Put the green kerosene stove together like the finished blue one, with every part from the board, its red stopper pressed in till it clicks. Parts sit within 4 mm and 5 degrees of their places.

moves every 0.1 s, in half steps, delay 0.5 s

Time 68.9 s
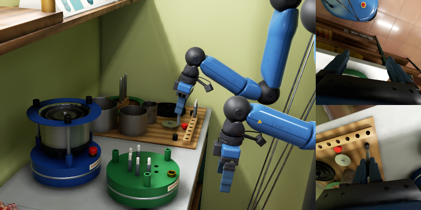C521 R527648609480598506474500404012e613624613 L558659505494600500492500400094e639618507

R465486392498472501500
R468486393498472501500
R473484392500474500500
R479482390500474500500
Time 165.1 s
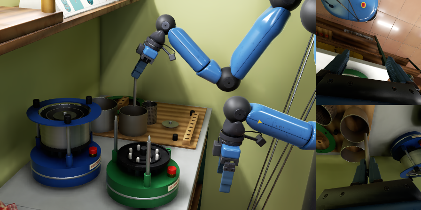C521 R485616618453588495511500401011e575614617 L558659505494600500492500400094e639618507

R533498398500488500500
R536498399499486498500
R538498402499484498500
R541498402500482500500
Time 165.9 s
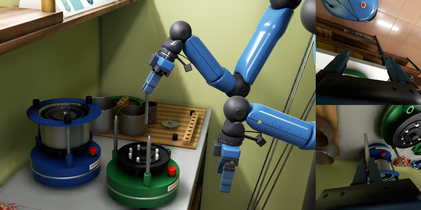C521 R498615573455588487528500404011e581616601 L558659505494600500492500400094e639618507

R537512452500480500500
R522518475500486500500
R509520491
R503512498
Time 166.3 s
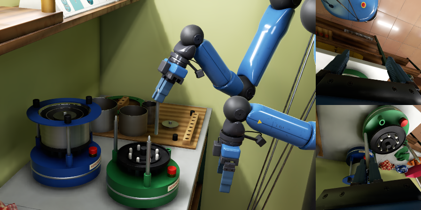C521 R508615551457588480542500409011e585616594 L558659505494600500492500400094e639618507

hold
hold
hold
R500500500
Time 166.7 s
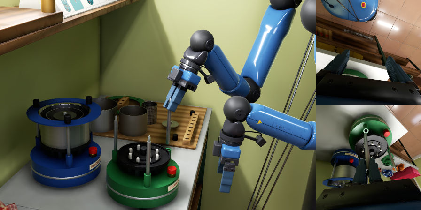C521 R516618540461588474555500416011e588617592 L558659505494600500492500400094e639618507

R500504500
R500506500
R500508500
R500510500
R501510502
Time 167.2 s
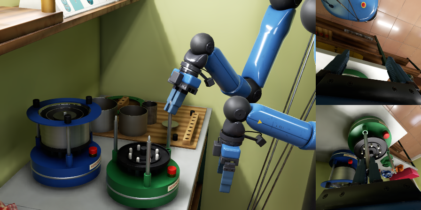C521 R516620540461588474555500417011e589617593 L558659505494600500492500400094e639618507

R501508502
R500508500
R500510500
R502510499
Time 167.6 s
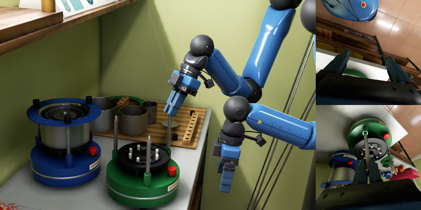C521 R516621540461588474555500417011e590617593 L558659505494600500492500400094e639618507

R502510499
R501510502
R501508502
R500508500
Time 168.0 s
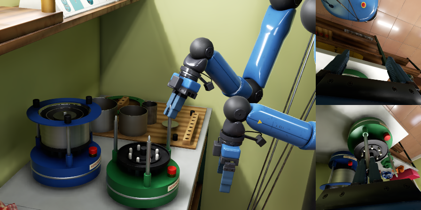C521 R516624540461588474555500417011e591618595 L558659505494600500492500400094e639618507

R500510500
R500510500
R500510500
R500510500
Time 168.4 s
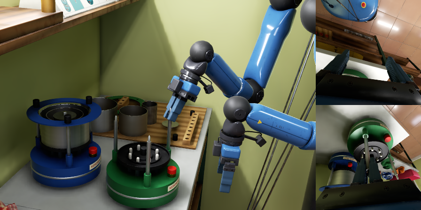C521 R516626540461588474555500417011e592618595 L558659505494600500492500400094e639618507

R501508502
R501508502
R500510500
R500510500
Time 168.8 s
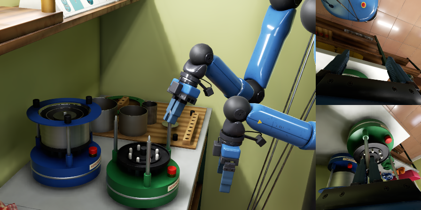C521 R516628540461588474555500417011e593619596 L558659505494600500492500400094e639618507

R502506499
hold
R500500500
hold
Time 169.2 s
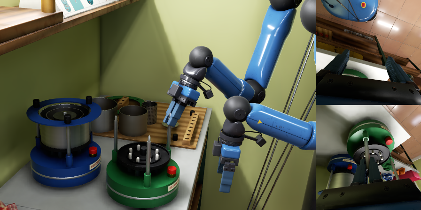C521 R516630540461588474555500417011e594619597 L558659505494600500492500400094e639618507

hold
R500500500500498500511
hold
hold
hold
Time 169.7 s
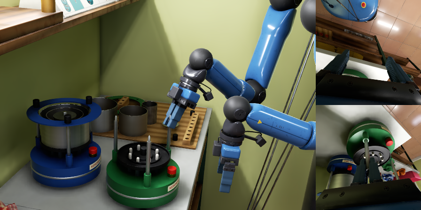C521 R516632540461588474555500417011e595620597 L558659505494600500492500400094e639618507

hold
hold
hold
hold
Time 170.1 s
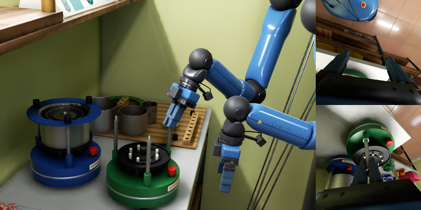C521 R516632540461588474556500417011e594619597 L558659505494600500492500400094e639618507

R501480502
R501460502
R500446500
R500442503500502500500
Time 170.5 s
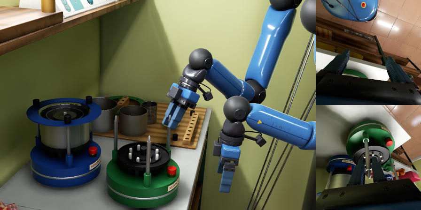C521 R516632540461588474556500417022e594620597 L558659505494600500492500400094e639618507

R496448515498506501500
R492460537498512504500
R487474568498518504500
R484486595498522504500
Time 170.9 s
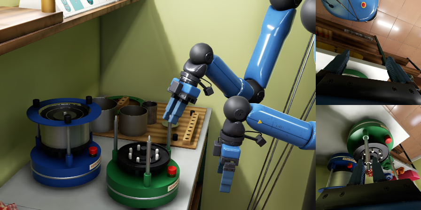C521 R516626540461588474556500417022e593619596 L558659505494600500492500400094e639618507

R483498608500520503500
R484508609500518500540
R485516606500516497540
R485522606502514496540
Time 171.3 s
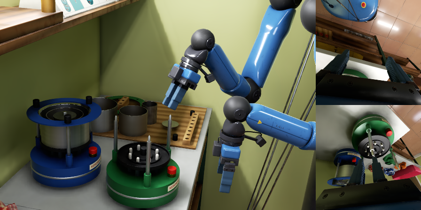C521 R515616546458587475551500414022e589617594 L558659505494600500492500400094e639618507

R486528605502512496540
R485530604504510495540
R487534602504510495540
R487536602503510493536
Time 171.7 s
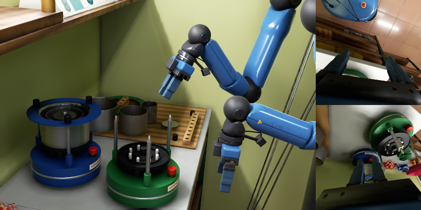C521 R511616569454587481537499407022e592620602 L558659505494600500492500400094e639618507

R487538602503510493500
R487540600504508492500
R487542600504508492500
R487542600501510492500
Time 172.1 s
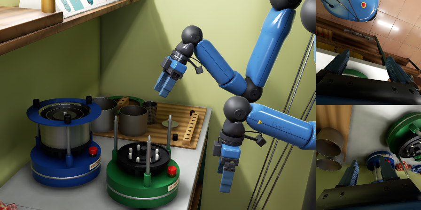C521 R508622592456589486530500404060e595621609 L558659505494600500492500400094e639618507

R487544600503510490500
R488546597503508490500
R486548595503508490500
R485548594503510490500
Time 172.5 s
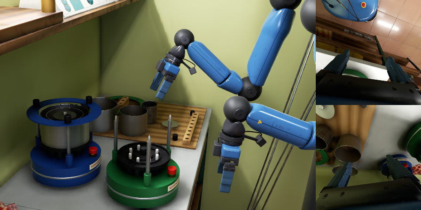C521 R505631614460591490523500403089e596621615 L558659505494600500492500400094e639618507

R487548585503510493500
R489544574503510493500
R492532555503508493500
R494518533
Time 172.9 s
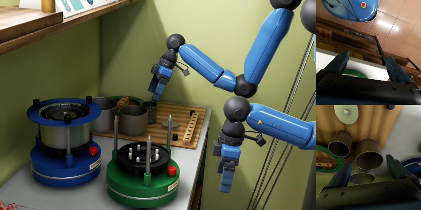C521 R502641636466594493517499401089e592620620 L558659505494600500492500400094e639618507

R498508514502502499500
hold
hold
hold
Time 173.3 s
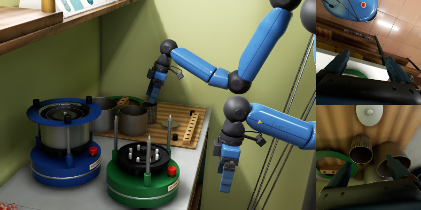C521 R499652655472596497509500400089e586618626 L558659505494600500492500400094e639618507

hold
R498512501
R498526501
R500538500
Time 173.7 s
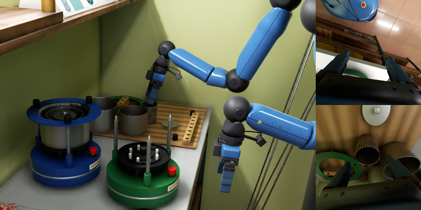C521 R499653657473596498508500400089e586617627 L558659505494600500492500400094e639618507

R500544500
R500538500
R500524500
R502512499
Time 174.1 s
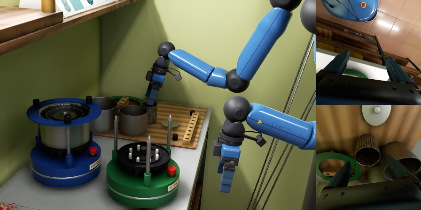C521 R499655657473596498508500400089e586617627 L558659505494600500492500400094e639618507

hold
hold
R500498500498502501460
R500500500498502501460
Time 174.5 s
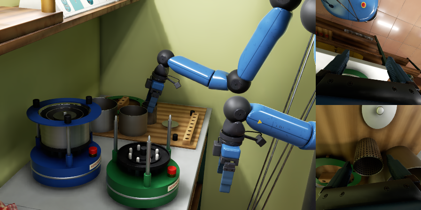C521 R499664657473596498509500400089e587618626 L558659505494600500492500400094e639618507

R500500500500500500460
hold
R500498500500500500460
R500500500500500500490
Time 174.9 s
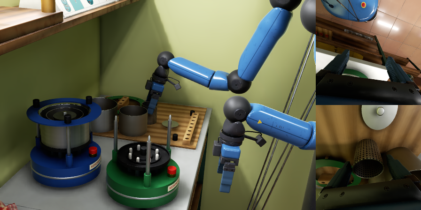C521 R499664657472596498508500400089e587618626 L558659505494600500492500400094e639618507

R500500500500500500490
R500498500500500500490
hold
hold
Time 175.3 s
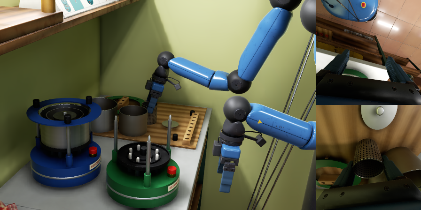C521 R499664657472596498508500400068e588618626 L558659505494600500492500400094e639618507

R500500500
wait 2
R500486500
R503474498
R514462485500498500500
R530456466500496500500
R542450446500492500500
R549446427500490500500
R544448413500490500500
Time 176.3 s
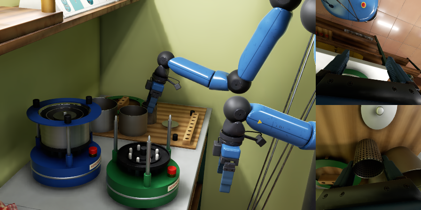C521 R499663657472596497508500400068e587618626 L558659505494600500492500400094e639618507

R531456405499488498500
R514464399499488498500
R501470394499488498500
R489476390500488500500
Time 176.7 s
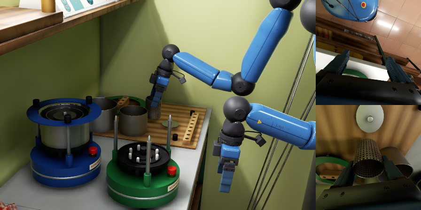C521 R504654650472596497511500401068e592620623 L558659505494600500492500400094e639618507

R479480390498488501500
R471480393497490500500
R469480394499490498500
R468480395500490500500
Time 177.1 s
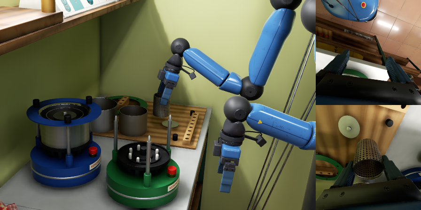C521 R511643627473596495520500402068e598622616 L558659505494600500492500400094e639618507

R468478395498492501500
R469476394498494501500
R474476394498492501500
R478474396500492500500
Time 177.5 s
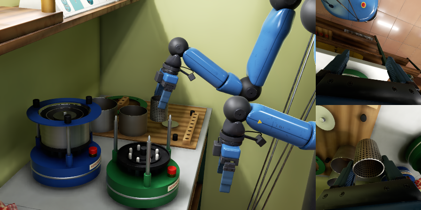C521 R508640606473596493527500404068e594621613 L558659505494600500492500400094e639618507

R479472397500494500500
R482470395498494501500
R487470394498494501500
R492472395500494500500
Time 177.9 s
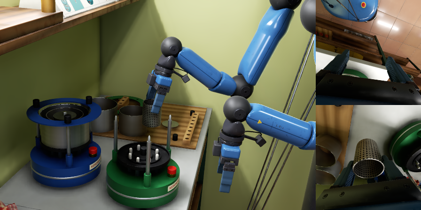C521 R501635583474596491533500405068e584617606 L558659505494600500492500400094e639618507

R497474395500494500500
R502480396498494501500
R505490403498494501500
R506508425
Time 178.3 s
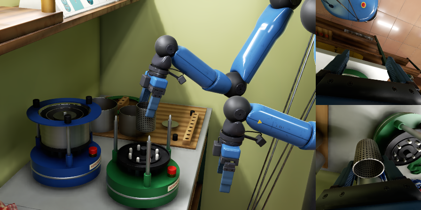C521 R496629557474596490538500407068e573610592 L558659505494600500492500400094e639618507

R506524449
R504532475499498498500
R501528492
R502516499
